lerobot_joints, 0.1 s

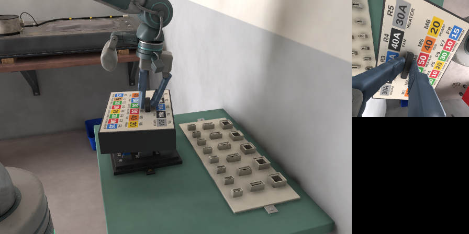R joints -18 11 103 2 73 -71, 449 147 972, -13 0 -99, -99 3 13, 15. Torso joints 20. Base. Camera 450 -644 1336, 10 88 -46, 99 -11 0
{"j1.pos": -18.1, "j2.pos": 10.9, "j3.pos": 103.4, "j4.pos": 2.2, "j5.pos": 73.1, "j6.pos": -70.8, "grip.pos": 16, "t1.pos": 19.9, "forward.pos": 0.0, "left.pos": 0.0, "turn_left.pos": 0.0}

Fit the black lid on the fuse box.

{"j1.pos": -23.3, "j2.pos": 13.2, "j3.pos": 102.0, "j4.pos": 2.1, "j5.pos": 72.3, "j6.pos": -75.2, "grip.pos": 0, "t1.pos": 20.0, "forward.pos": 0.0, "left.pos": 0.0, "turn_left.pos": 0.0}
